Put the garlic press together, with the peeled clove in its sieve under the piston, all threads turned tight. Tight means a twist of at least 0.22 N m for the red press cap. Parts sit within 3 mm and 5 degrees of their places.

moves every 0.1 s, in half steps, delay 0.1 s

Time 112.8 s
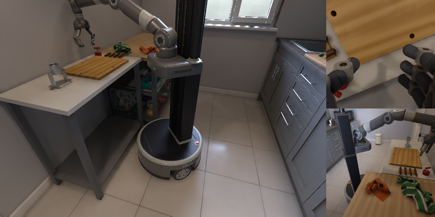C534 R350579600510599489440497420071t500451676i530546678m500546678r470546678e432509564

R507516602509448512500
R508516600509448512500
R507516596507450512500
R506516579504458509500
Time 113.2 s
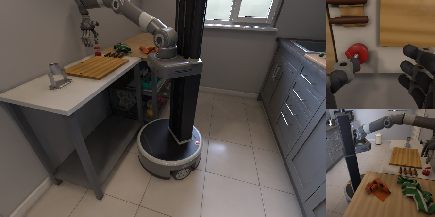C534 R352583623503600498476499403071t500451676i530546678m500546678r470546678e433517573

R503514556503470507500
R501510533501484504500
R501502513502494500500
R500500502
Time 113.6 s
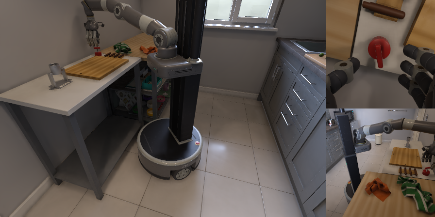C534 R353586634500600499496499400071t500451676i530546678m500546678r470546678e433524577

R498498500
hold
hold
R500508498500508500500
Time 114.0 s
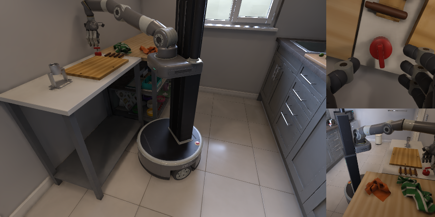C534 R353586634500600500496500400071t500451676i530546678m500546678r470546678e432525577

R500514498500516500500
R500518500500526500500
R498522500500532500500
R498524500500536500500
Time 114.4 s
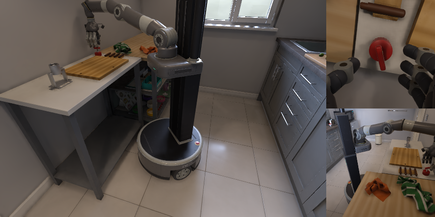C534 R353589634500600500480500402071t500451676i530546678m500546678r470546678e433524577

R500524500500536500500
R500522498500536502500
R500522500500538500500
R500524500500538500500
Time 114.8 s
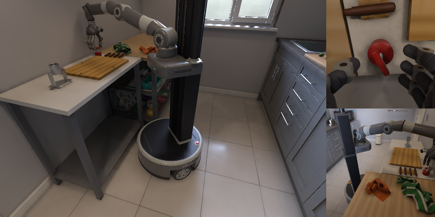C534 R352594634500600499453499412071t500451676i530546678m500546678r470546678e433524577

R498528500500536500500
R500526500500532500500
R500526498500530500500
R500528498500520500500
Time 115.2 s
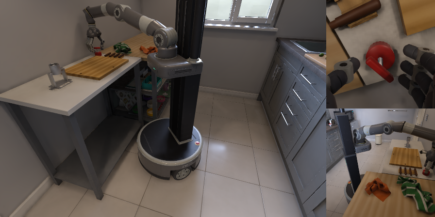C534 R352600634500600499431500427071t500451676i530546678m500546678r470546678e432525577

R500528500500510500500
R500526500
R500524500502502500500
R500512500
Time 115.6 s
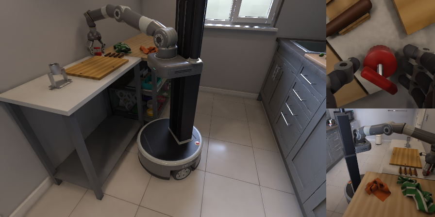C534 R352607634500600499426500433071t500451676i530546678m500546678r470546678e432526577

R500502500500500502500
hold
hold
Rt500504500i500496500m500496500r500496500
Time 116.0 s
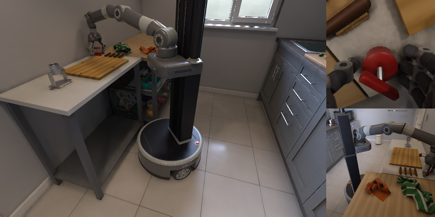C534 R352608634499600500425499433071t500451676i530546678m500546678r470546678e433526577

Rt500505500i500495500m500495500r500495500
Rt500505500i500495500m500495500r500495500
Rt500505500i500495500m500495500r500495500
Rt500505500i500495500m500495500r500495500
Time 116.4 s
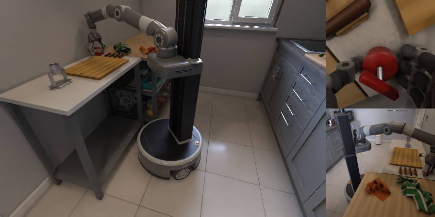C534 R352608634499600500425499433062t500456676i530541678m500541678r470541678e433526577

Rt500505500i500495500m500495500r500495500
Rt500505500i500495500m500495500r500495500
Rt500500499i500495500m500499500r500495500
Rt500499500i500494500r500495500
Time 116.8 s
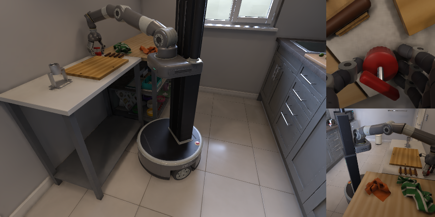C534 R352608634499600500425499433056t500459676i530536678m500538678r470535678e433526578

Ri500494500r500495500
Ri500494500r500495500
Ri500494500r500495500
Ri500494500r500495500
